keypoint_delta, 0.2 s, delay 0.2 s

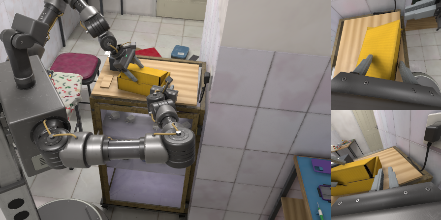R 61 882 1163, 27 28 92, 96 2 -29, 14. L -85 875 1255, 61 79 5, -30 28 -91, 73. Base. Camera 1970, 3 66 75, 100 -5 0

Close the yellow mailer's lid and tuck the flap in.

R500500501500500500500500500 L500499503477490427497525494 B500500500
